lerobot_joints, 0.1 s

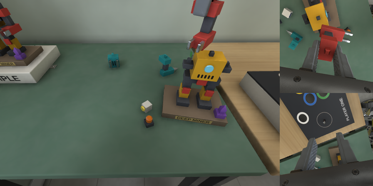R joints 150 53 -122 78 -60 115 -65, 399 -367 262, 0 1 -100, -100 5 0, 36. L joints 131 -2 -91 63 -52 106 -52, 383 -59 249, 0 1 -100, -85 53 0, 25. Torso joints 222. Base. Head 8 45. Camera 121 11 298, 70 10 -70, 14 -99 0
{"right_j1.pos": 150.2, "right_j2.pos": 52.8, "right_j3.pos": -121.7, "right_j4.pos": 78.1, "right_j5.pos": -59.8, "right_j6.pos": 115.3, "right_j7.pos": -64.6, "right_grip.pos": 33, "left_j1.pos": 130.9, "left_j2.pos": -1.9, "left_j3.pos": -91.0, "left_j4.pos": 63.1, "left_j5.pos": -51.7, "left_j6.pos": 105.7, "left_j7.pos": -52.2, "left_grip.pos": 23, "t1.pos": 222.2, "forward.pos": 0.0, "left.pos": 0.0, "turn_left.pos": 0.0, "pan.pos": 8.1, "tilt.pos": 44.7}

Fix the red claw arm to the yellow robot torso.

{"right_j1.pos": 153.4, "right_j2.pos": 53.3, "right_j3.pos": -128.5, "right_j4.pos": 73.2, "right_j5.pos": -61.4, "right_j6.pos": 115.1, "right_j7.pos": -73.0, "right_grip.pos": 33, "left_j1.pos": 132.5, "left_j2.pos": -9.4, "left_j3.pos": -92.6, "left_j4.pos": 56.6, "left_j5.pos": -49.0, "left_j6.pos": 104.2, "left_j7.pos": -38.3, "left_grip.pos": 12, "t1.pos": 221.6, "forward.pos": 0.0, "left.pos": 0.0, "turn_left.pos": 0.0, "pan.pos": 8.1, "tilt.pos": 44.7}
